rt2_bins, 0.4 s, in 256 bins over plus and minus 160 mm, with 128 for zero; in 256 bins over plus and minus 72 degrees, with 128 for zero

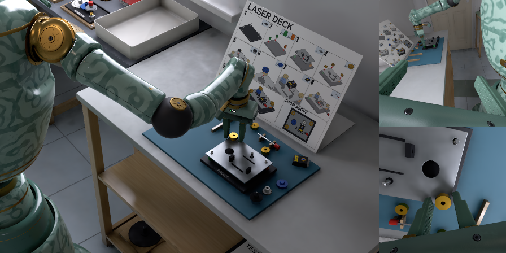R 288 -613 58, 0 0 -100, 9 100 0, 33. L 392 42 256, -40 -89 -22, -80 45 -39, 110. Base. Camera -965 -903 1195, 72 24 -65, 32 -95 0

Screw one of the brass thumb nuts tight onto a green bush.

0 127 128 128 128 128 217 179 128 128 128 128 128 128 0 128 128 128
